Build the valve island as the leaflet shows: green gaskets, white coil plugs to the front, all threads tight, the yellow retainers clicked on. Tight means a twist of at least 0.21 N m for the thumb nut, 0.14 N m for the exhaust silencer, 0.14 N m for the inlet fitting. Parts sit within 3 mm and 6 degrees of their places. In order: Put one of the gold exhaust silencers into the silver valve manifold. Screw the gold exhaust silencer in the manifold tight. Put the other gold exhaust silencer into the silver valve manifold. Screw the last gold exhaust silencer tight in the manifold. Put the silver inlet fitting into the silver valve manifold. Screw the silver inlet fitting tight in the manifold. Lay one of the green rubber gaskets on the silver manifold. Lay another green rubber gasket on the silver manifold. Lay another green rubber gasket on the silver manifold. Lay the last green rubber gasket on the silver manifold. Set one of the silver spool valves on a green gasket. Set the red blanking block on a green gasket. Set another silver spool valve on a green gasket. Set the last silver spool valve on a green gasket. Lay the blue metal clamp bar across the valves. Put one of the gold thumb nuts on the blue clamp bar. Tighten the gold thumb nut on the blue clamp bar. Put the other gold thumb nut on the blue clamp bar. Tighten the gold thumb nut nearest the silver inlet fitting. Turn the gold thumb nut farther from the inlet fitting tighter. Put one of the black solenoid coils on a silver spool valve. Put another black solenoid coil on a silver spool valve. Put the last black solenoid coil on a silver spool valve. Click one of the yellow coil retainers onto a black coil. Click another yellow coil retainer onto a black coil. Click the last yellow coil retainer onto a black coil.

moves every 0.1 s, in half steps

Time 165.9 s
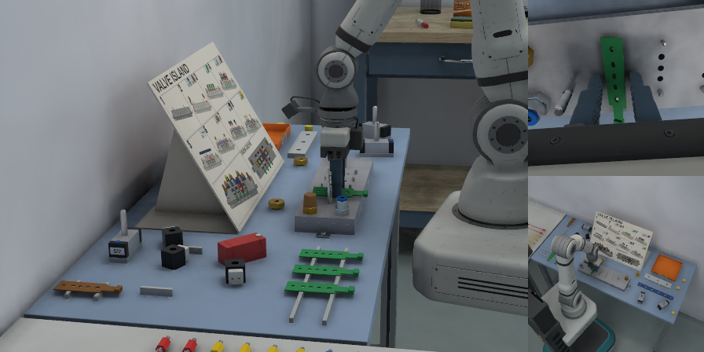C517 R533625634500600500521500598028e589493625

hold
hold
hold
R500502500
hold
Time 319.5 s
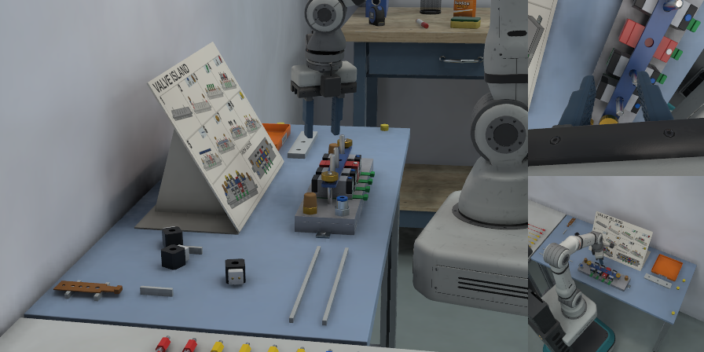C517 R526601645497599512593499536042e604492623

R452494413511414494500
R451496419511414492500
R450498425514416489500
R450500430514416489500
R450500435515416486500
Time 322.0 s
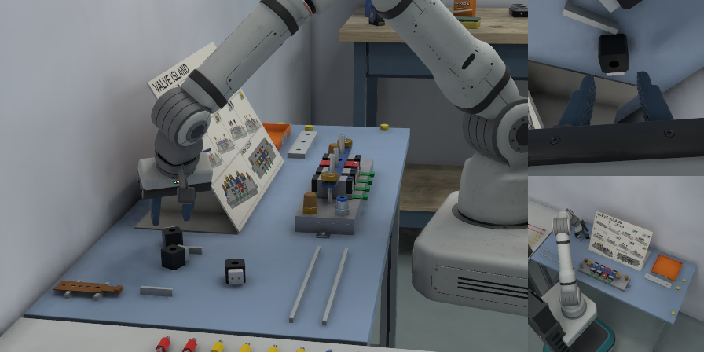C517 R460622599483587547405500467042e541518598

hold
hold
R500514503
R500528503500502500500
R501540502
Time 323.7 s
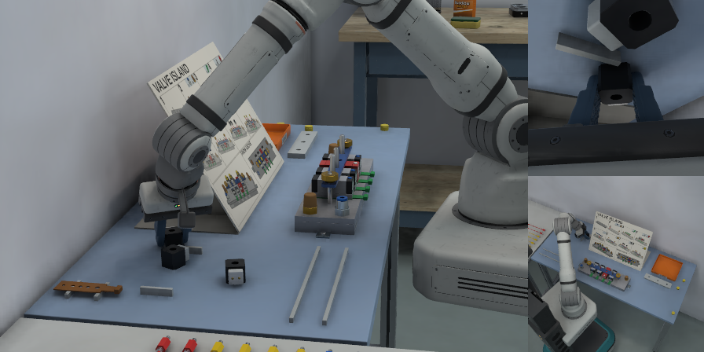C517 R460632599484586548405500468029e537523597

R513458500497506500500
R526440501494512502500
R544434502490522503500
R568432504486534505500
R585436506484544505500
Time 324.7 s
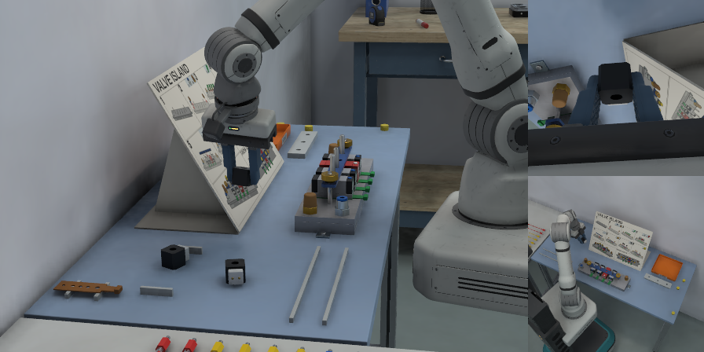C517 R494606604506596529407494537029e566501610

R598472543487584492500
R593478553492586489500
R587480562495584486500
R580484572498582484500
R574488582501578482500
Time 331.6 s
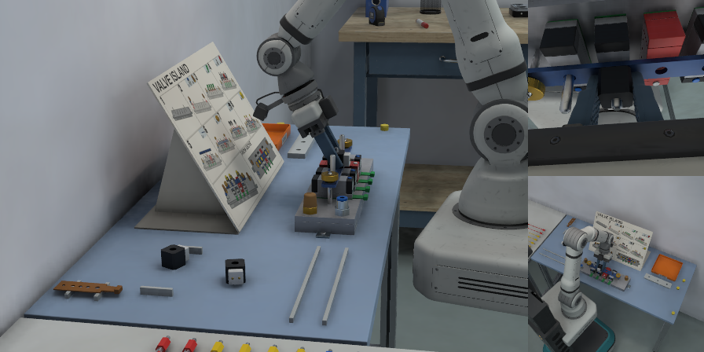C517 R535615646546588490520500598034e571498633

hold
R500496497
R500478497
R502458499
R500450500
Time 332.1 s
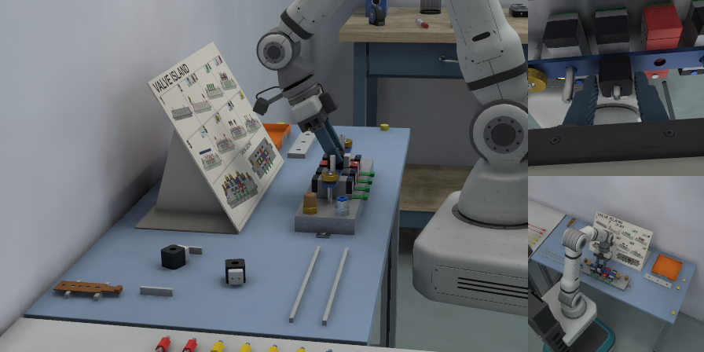C517 R535611646546588490520500598036e574497632

R500450500500500503500
R498450501
R498442501501500512500
R494434502505500526500
R491438502509500541500
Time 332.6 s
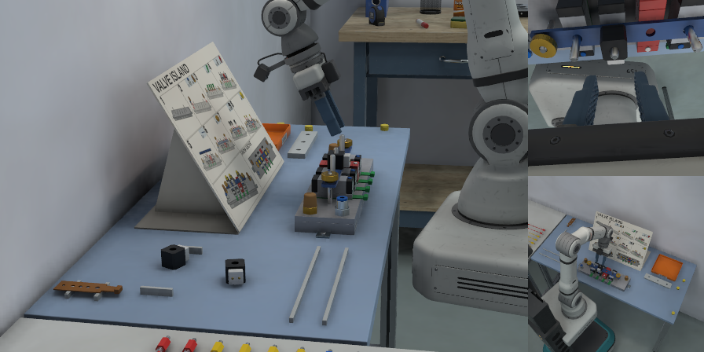C517 R535597646538592492520501598036e588493628

R488456501513500553500
R487478502511500552500
R490496503510500543500
R485506486506506528507
R472506456504520512500
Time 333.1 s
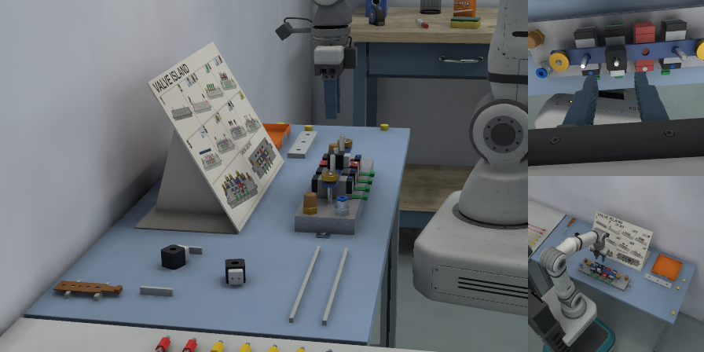C517 R532592646501600500521500598040e611492621

R458502424500534503500
R447502400500544500500
R441504386500550500500
R438506379500554500500
R434510377497556500500
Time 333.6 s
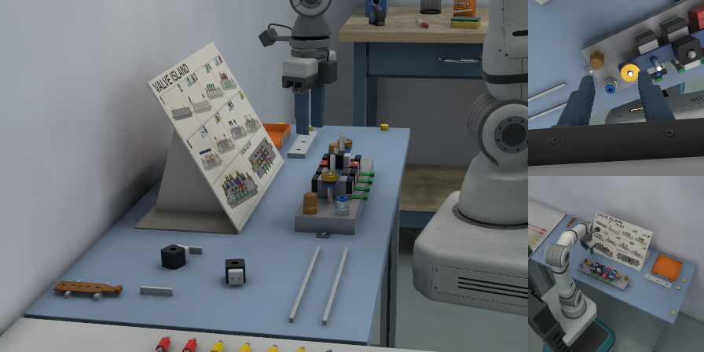C517 R519592621499600501556499583043e602492623

R433514375497556500500
R436518376498556501500
R436522376498554501500
R437530377498554501500
R437538380498554501500
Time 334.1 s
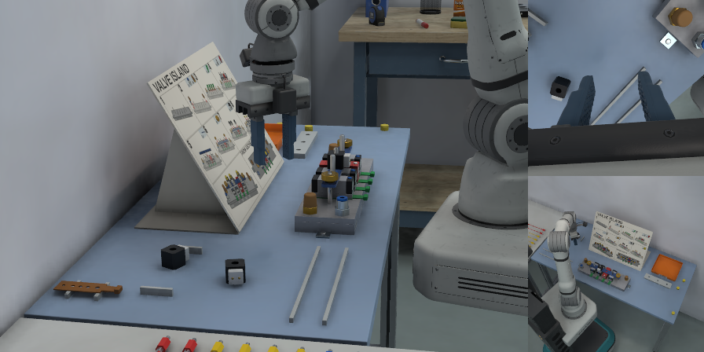C517 R503597590500600501588500548043e581495615

R439550386498552501500
R443560392498548501500
R451570409498540501500
R462576431498530501500
R477574457498520501500
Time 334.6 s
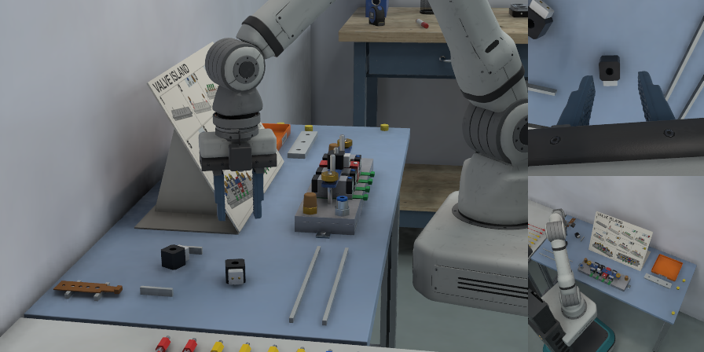C517 R490612565500600501599500512043e561505600

R487568477498512501500
R494548489
hold
R500504500
hold
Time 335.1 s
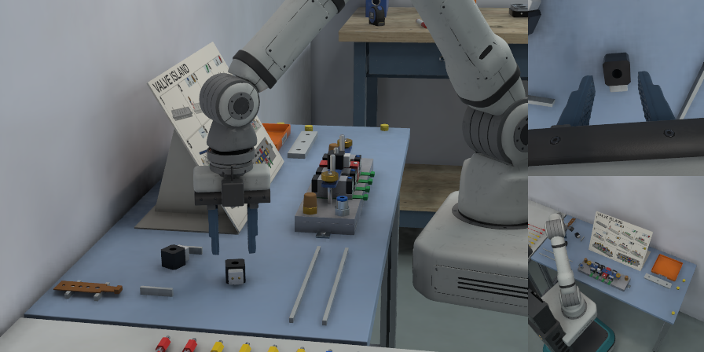C517 R488622562499600500600501506043e555509597

hold
R500512500
R501524502499500498500
R501530502
R500526500
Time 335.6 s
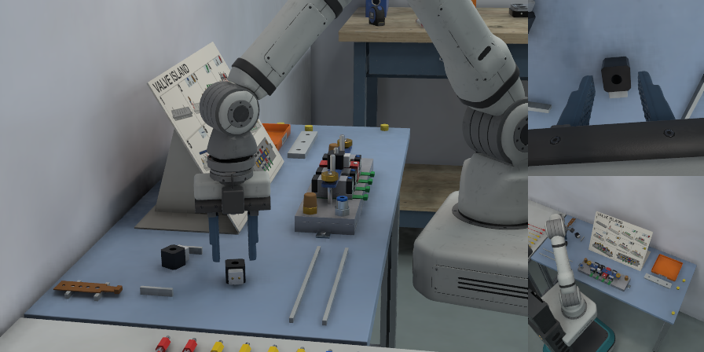C517 R488626562500600500600500506043e553510596

R500520500
R500514500
R500508500
R502506499500500500460
R500502500500500500460
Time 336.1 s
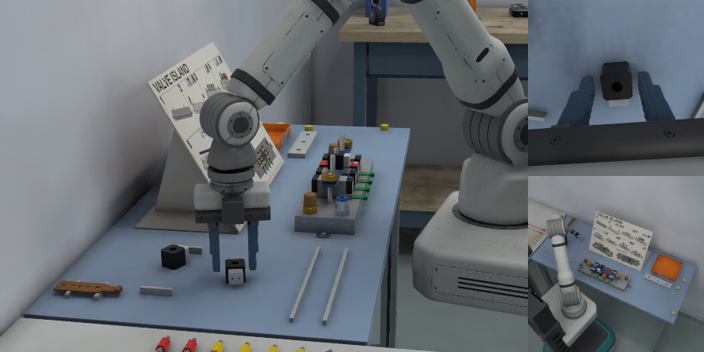C517 R488630562500600500600500506043e552512595

R501500502500500500460
R500500500500500500463
hold
R500500500
R500496500
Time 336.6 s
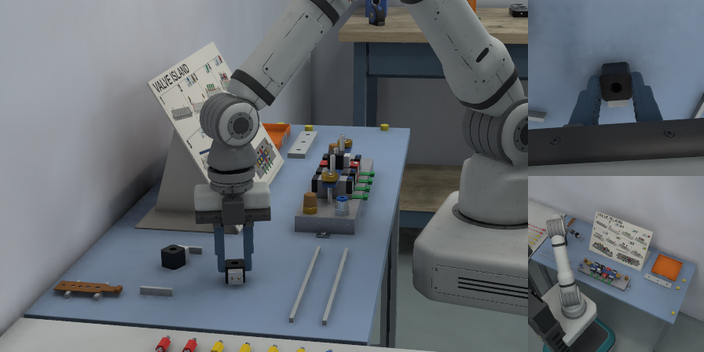C517 R488630562500600500600500506029e552512595

R500476500
R501452502
R506426508500496500500
R512410519500490500500
R523402540500480500500
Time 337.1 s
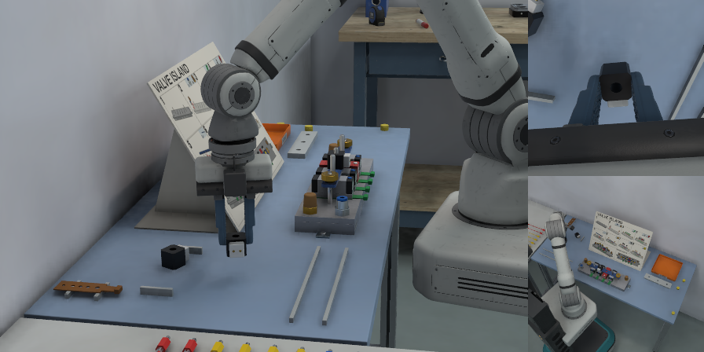C517 R489617564500600500600500509029e558506599

R536404563500468500500
R548418584500458500500
R557434595502452499500
R562452601502448499500
R564462607502446499500
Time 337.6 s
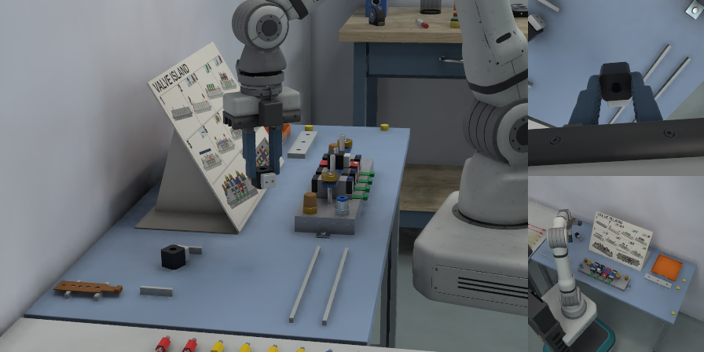C517 R501597584499600499590501544029e579496613

R566474610502444499500
R566480610502442499500
R566486610502442499500
R566490610502442499500
R565496609502444499500
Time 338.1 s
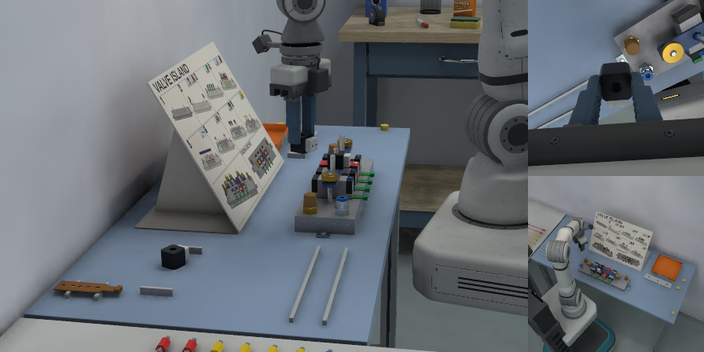C517 R518592612499600499558501582029e600492622

R561500604502448499500
R555506592502454499500
R546512578502460499500
R531524554503472500500
R517532532503484500500
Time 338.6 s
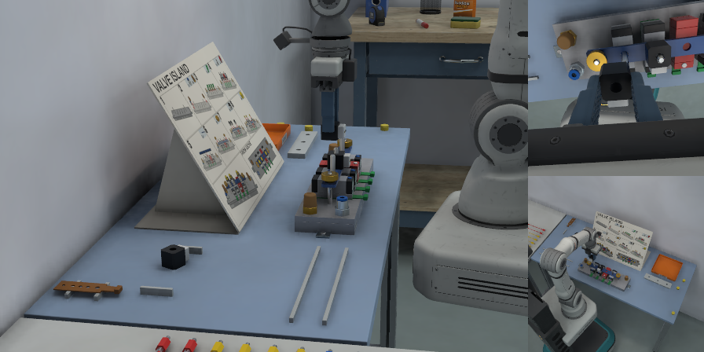C517 R530595633499600499524501597029e611492622

R508524514
hold
hold
R500500500
hold
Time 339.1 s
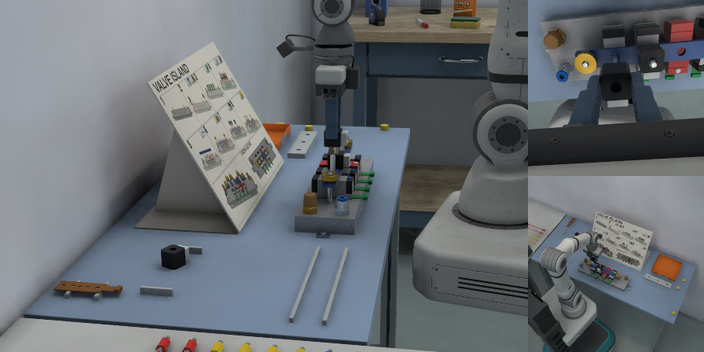C517 R531598635500600500521500598029e611492622

R500506500499498498500
R497514500
R497518500
R500516500
R502512499
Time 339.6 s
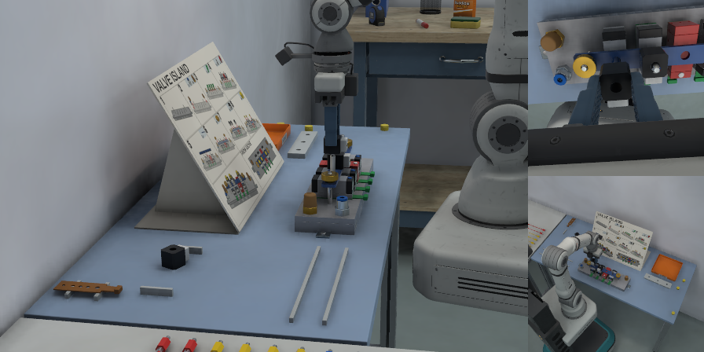C517 R531601635500600500520500598029e608492622

R500510500
R498508501
R500508500
R500512500
R500520500
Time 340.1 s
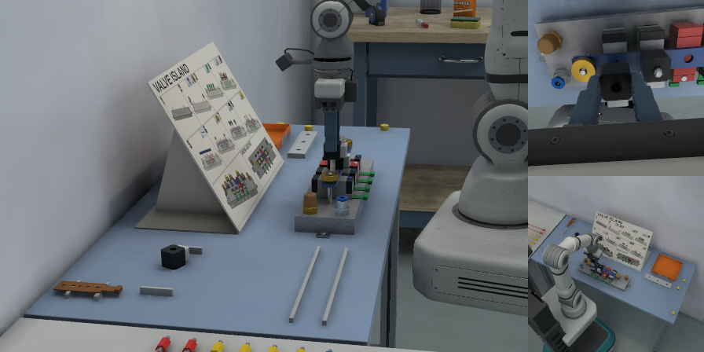C517 R531604635500600500520500598029e606492623

R500524500
R502526499
R500524500
R500526500
R500522500
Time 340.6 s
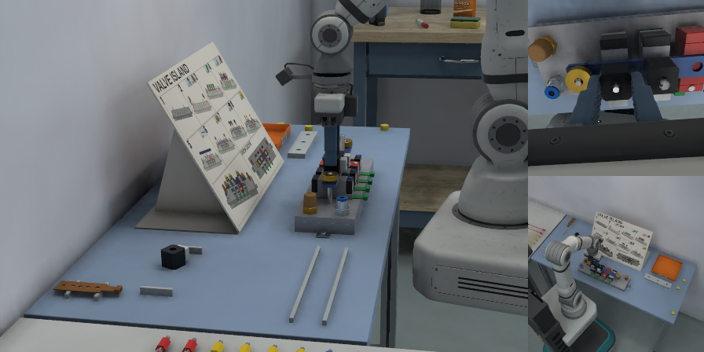C517 R531611635500600500520500598029e601492623

R502514499
R500506500
hold
hold
R500504500500500500510
R500504500500500500508
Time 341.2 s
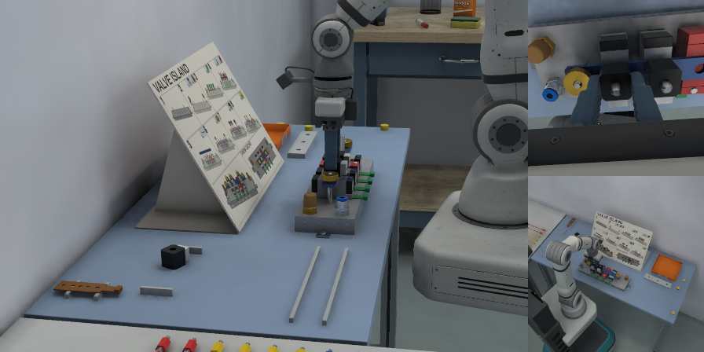C517 R531612635500600500520500598029e600492624

hold
hold
R501484502
R501454502
R486432488500494500507
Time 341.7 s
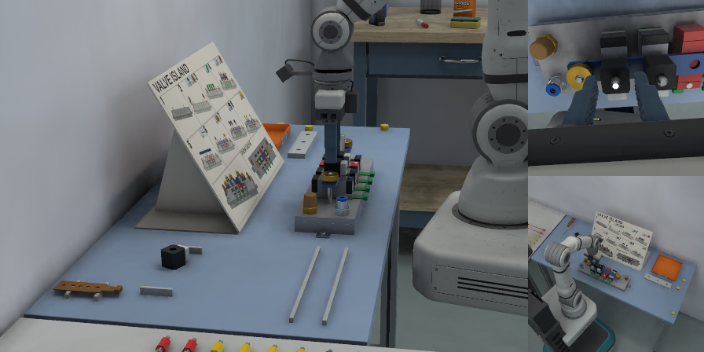C517 R531607635500600500520500598037e603492623

R460430467500482500500
R431448445500468500500
R413470428499460498500
R404490420499454498500
R400500415500452500500
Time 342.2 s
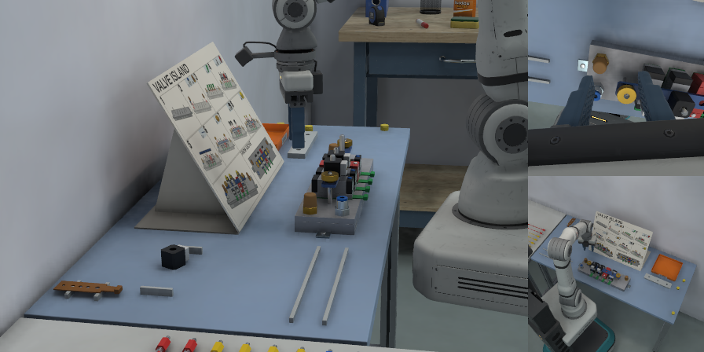C517 R512597619501600500489500599044e595492623

R400504415498452501500
R400506415498454501500
R399512416498454501500
R400516415498454501500
R402522417498454501500
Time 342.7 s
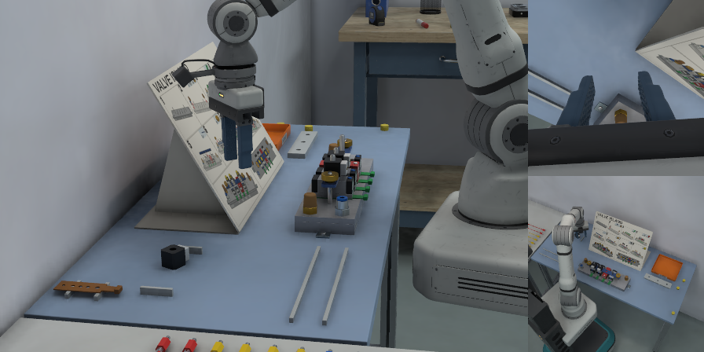C517 R487599597501600500450500587044e570498616

R403530418498454501500
R406544423498456501500
R416556428498460501500
R431564442498468501500
R449570459498476501500
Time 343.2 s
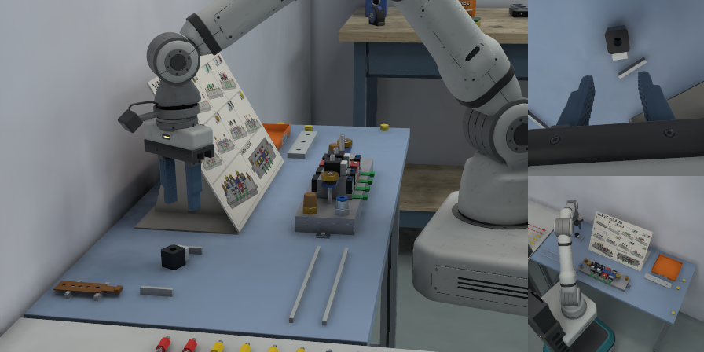C517 R466612580501600500424501565044e548512605

R468568474498484501500
R482560486
R494542495500496503500
R497520500
hold
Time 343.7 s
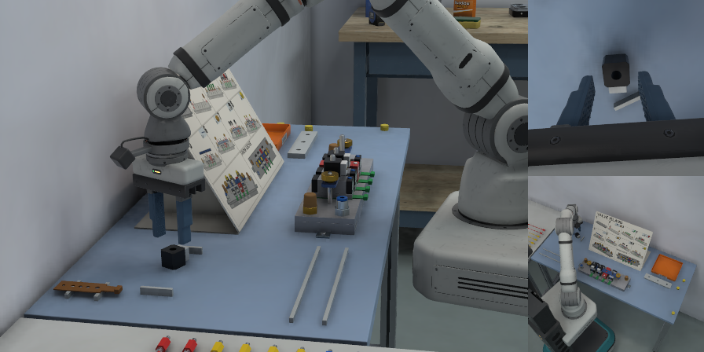C517 R463622577500600500421500561044e540518602

hold
hold
R501512502500502500500
R501522502
R501528502
R501524502
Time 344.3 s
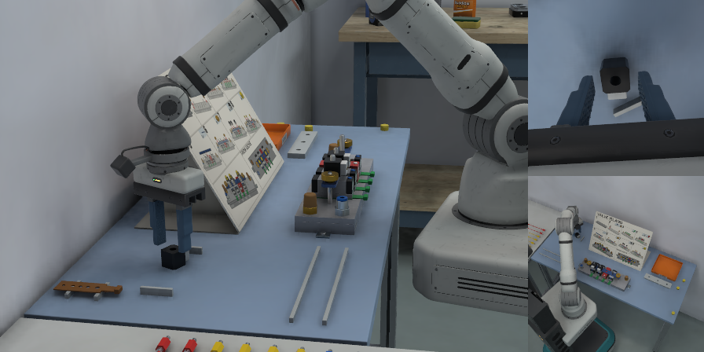C517 R463627577500600500421500561044e539519601

R502520499
R500516500
R500510500
R500504500500500500460
R500500500500500500460
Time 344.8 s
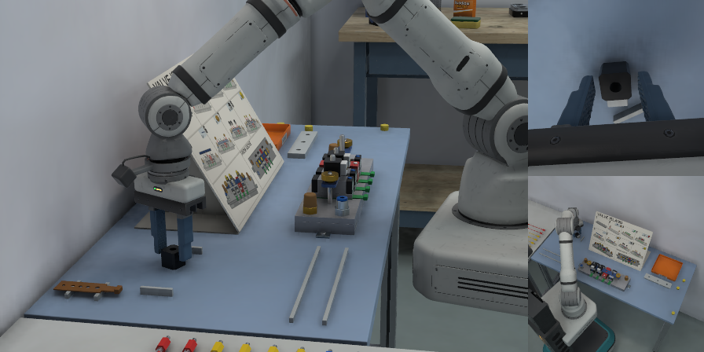C517 R463630577500600500421500561039e538521601

R500500500500500500460
R500500500500500500466
hold
hold
R500496500
R500476500
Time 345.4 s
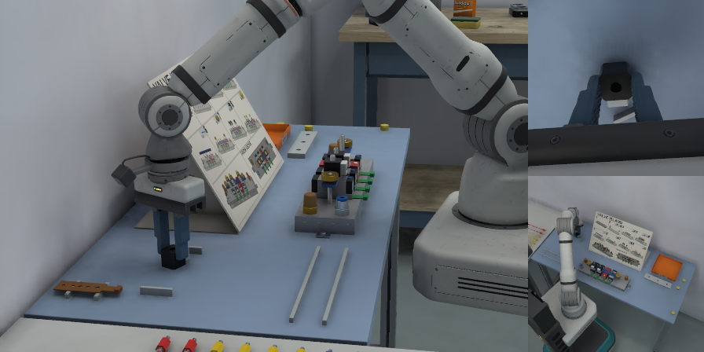C517 R463629577500600500421500561029e538521601

R501448502500502500500
R508420511500504500500
R520406523500508500500
R537402545500516500500
R554406565502522499500
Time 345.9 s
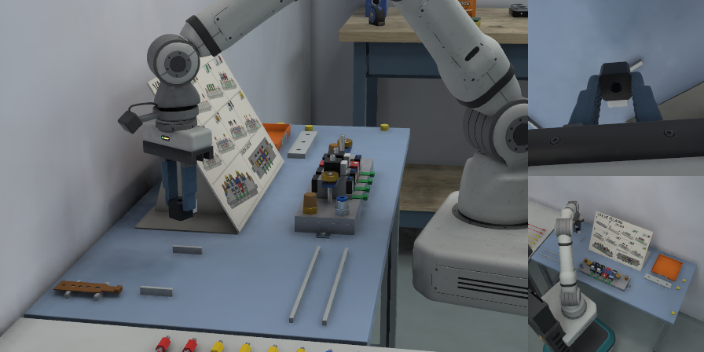C517 R468608584499600500426500568029e547512606

R567422582500528497500
R576438590500532497500
R582454598500534500500
R585464602502536499500
R586474603502536499500
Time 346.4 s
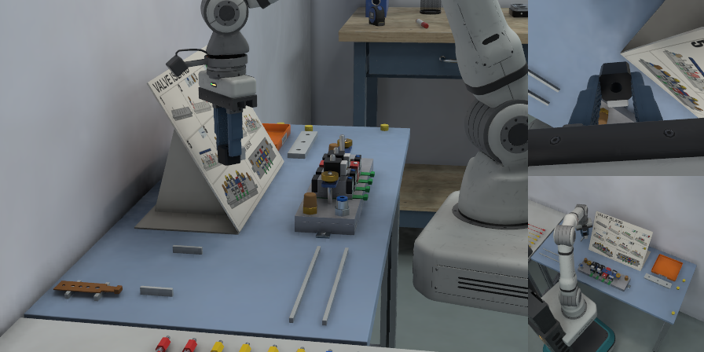C517 R488595607500600499449500586029e569498617

R586482603502536499500
R587486605502536499500
R588488606502538499500
R587494605502538499500
R587498605502538499500
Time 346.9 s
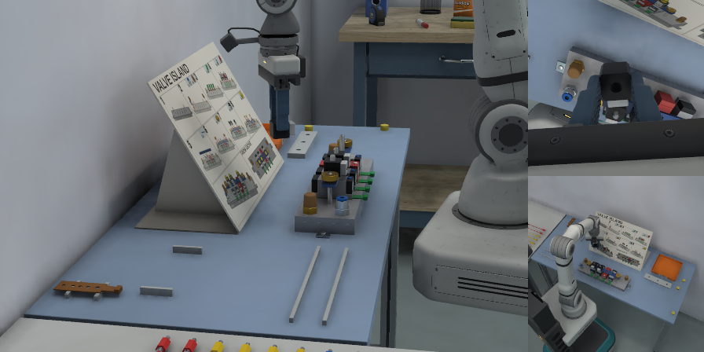C517 R510592634500600500478500598029e591493624

R587498605502536499500
R587500605500536497500
R586500603500536497500
R582502598502534499500
R574506587502530499500
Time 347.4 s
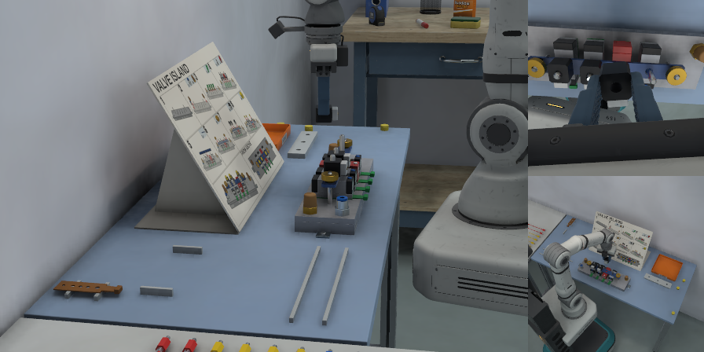C517 R531592659500600499509501600029e604492623

R563512573502526499500
R543524553502518499500
R525532533502512499500
R511524514
hold
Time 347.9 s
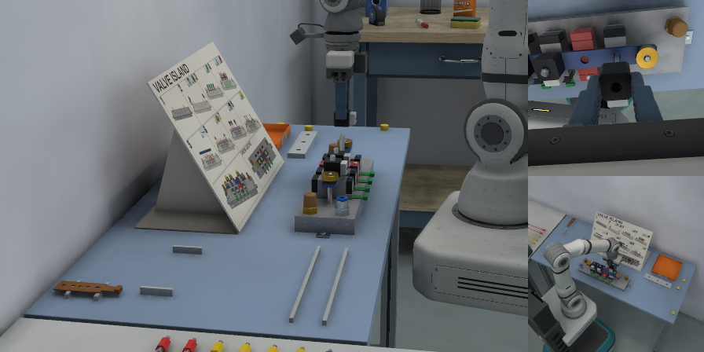C517 R539598669500600499521500598029e604492623

R500500500
hold
hold
R500510500
R501518502
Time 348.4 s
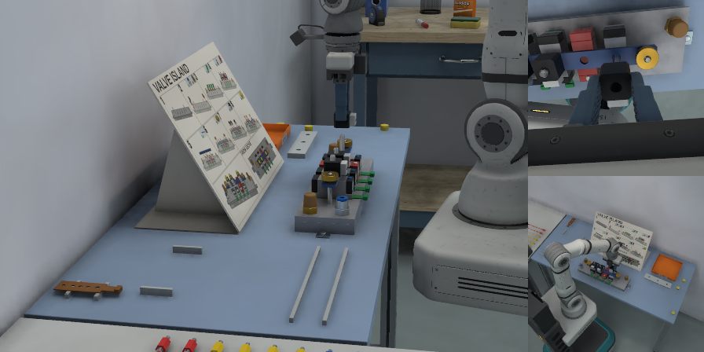C517 R539599668500600500521500598029e604492624

R501522502
R500516500
R500510500
R500508500
R500508500
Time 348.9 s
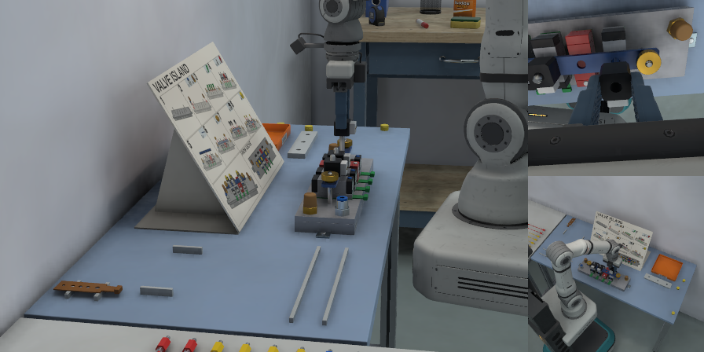C517 R539603669500600500521500598029e602492625

R500510500
R500516500
R500522500
R500526500
R500526500
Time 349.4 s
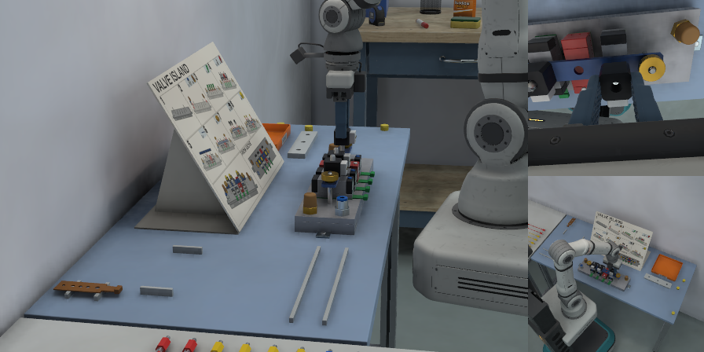C517 R539608669500600500521500598029e599492627

R500526500
R502524499
R502518499
R500510500
hold
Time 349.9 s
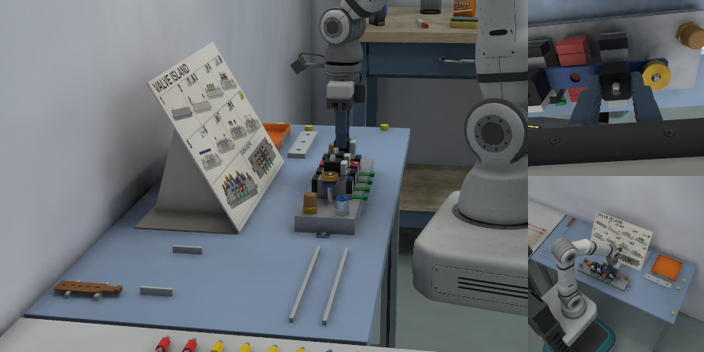C517 R539612669500600500521500598029e596492629

hold
R500504500500500500510
R500504500500500500508
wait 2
R500500500
hold
R500484500
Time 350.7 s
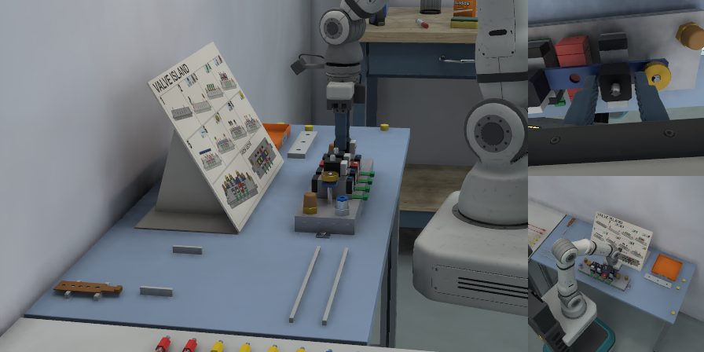C517 R539612669500600500521500598037e596492629

R500454500
R506432518500500500497
R516430548
R526448583
R534470607
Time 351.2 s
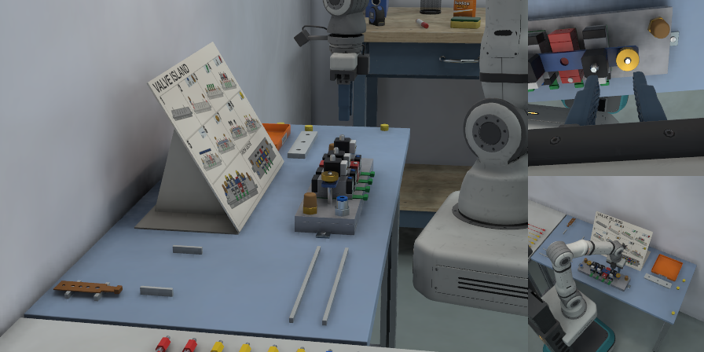C517 R541599677500600500521500598034e602492626

R539488621
R541498624
R541502624
R541502624
R541502624
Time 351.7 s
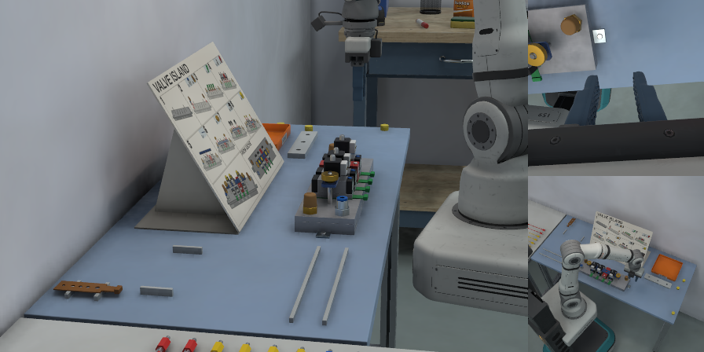C517 R552597708500600499521501598034e595494640

R541504627
R541508627
R540512625
R540518623
R540522623
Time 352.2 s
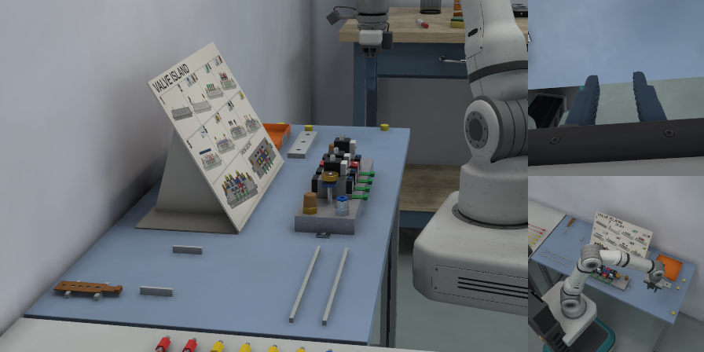C517 R562599739500600499521501598034e591500661

R540530623
R539538621
R537552612
R533564603
R526572583
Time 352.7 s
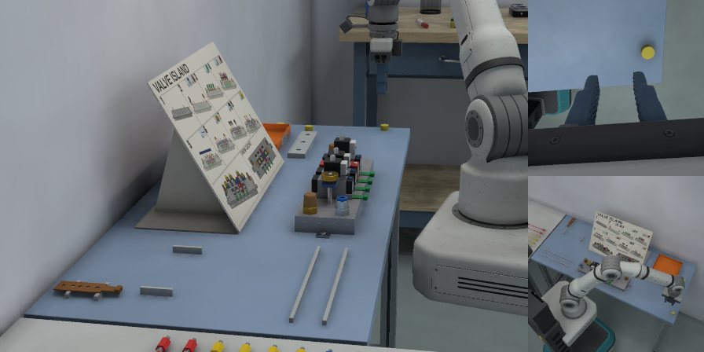C517 R572609768500600499521501598034e591515685

R518576560
R509572536
R506564518
R502544509
R501522502
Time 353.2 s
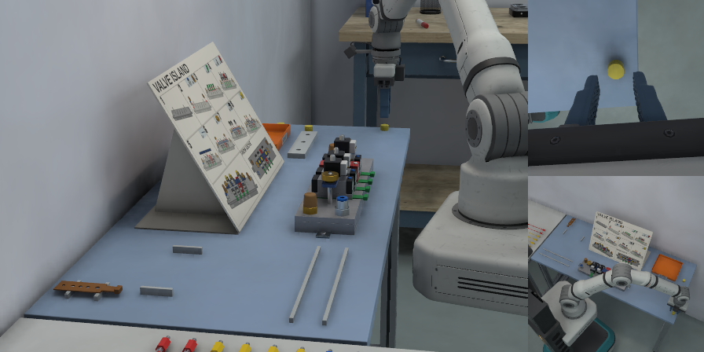C517 R574625777500600500521500598034e590525696

hold
hold
hold
R499510498
R499522498
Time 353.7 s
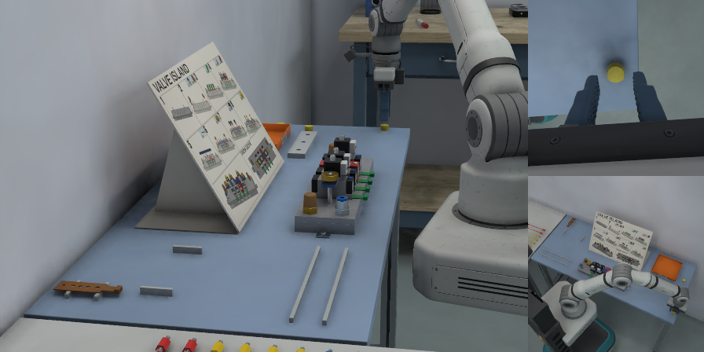C517 R574627777500600500521500598034e590525696

R500526500
R500522500
R502518499
R502516499
R500510500
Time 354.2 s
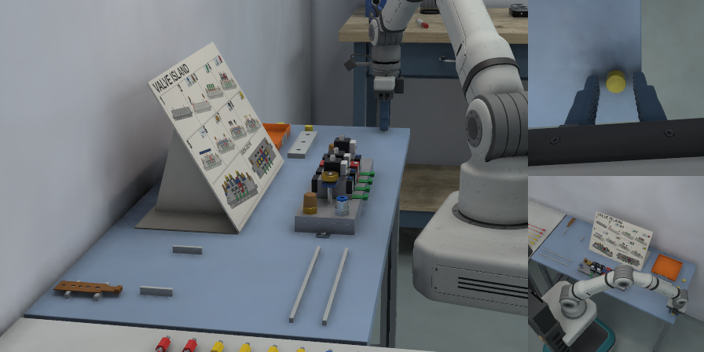C517 R575633777500600500521500598034e590527698

R500506500500500500466
hold
hold
hold
hold
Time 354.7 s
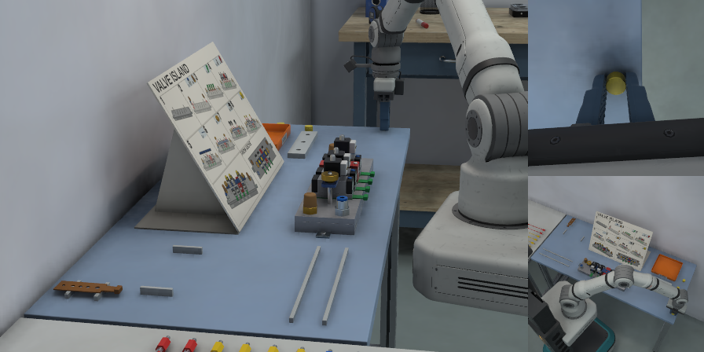C517 R575633777500600500521500598019e590528698

hold
R500496500
R500476500
R499450498
R496424488501498502500
R491410474500494500500
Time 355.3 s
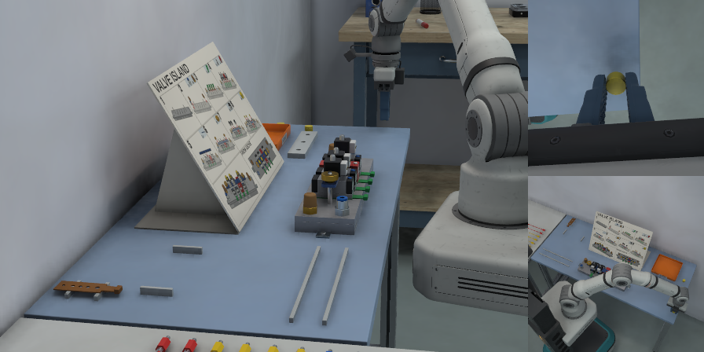C517 R574624776500600500520500598019e590524695

R484404449500490500500
R476408425500484500500
R469422403498480501500
R462438391497478500500
R460454385497476500500
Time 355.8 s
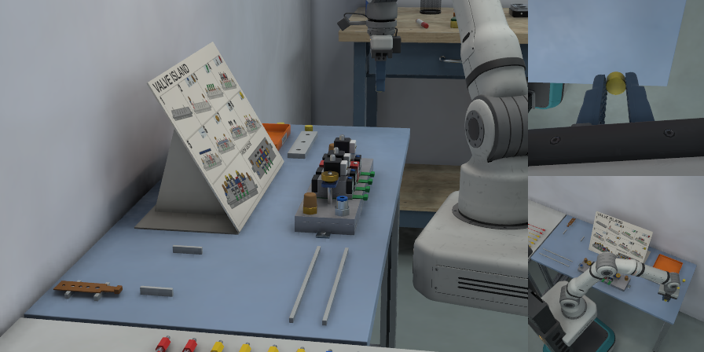C517 R568604757500600501507499600019e590507675

R459464380500476500500
R460472377500476500500
R459480376497474500500
R457486374497474500500
R457490374498474501500
